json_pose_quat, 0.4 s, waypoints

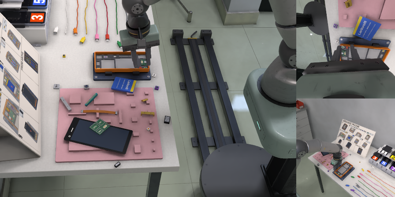R 495 -72 53, -14 0 -99, 98 11 -14, 30. Camera 645 898 918, -13 -68 -72, -99 10 8
{"arm": {"position": [0.495, -0.072, 0.053], "rotation": [0.053, -0.666, -0.742, 0.047], "gripper": 0.030}}

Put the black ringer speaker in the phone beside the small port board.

{"arm": {"position": [0.471, 0.005, 0.059], "rotation": [0.041, -0.484, -0.874, 0.021]}}
